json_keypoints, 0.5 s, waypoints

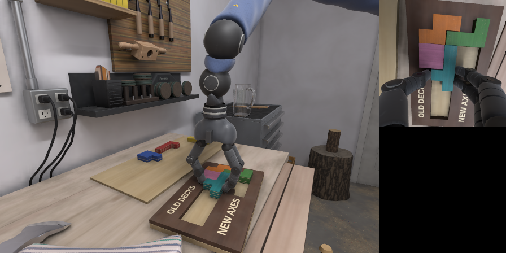R 647 10 48, 0 -2 -100, -100 -6 0, 51, tips 0 -38 177, 15 36 178, -15 36 178. Camera 456 491 329, 47 -85 -24, -88 -48 -2
{"arm": {"points": [647.7, 11.4, 167.7, 682.9, 11.6, 47.6, 612.0, 7.5, 47.9], "thumb": [0.0, -37.6, 176.6], "index": [15.2, 35.9, 178.3], "middle": [-15.2, 35.9, 177.9]}}

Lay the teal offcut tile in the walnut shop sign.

{"arm": {"points": [647.0, 10.9, 175.7, 687.0, 11.4, 55.6, 606.6, 6.7, 55.8], "thumb": [0.0, -41.7, 176.7], "index": [15.2, 40.5, 178.4], "middle": [-15.2, 40.5, 178.0]}}
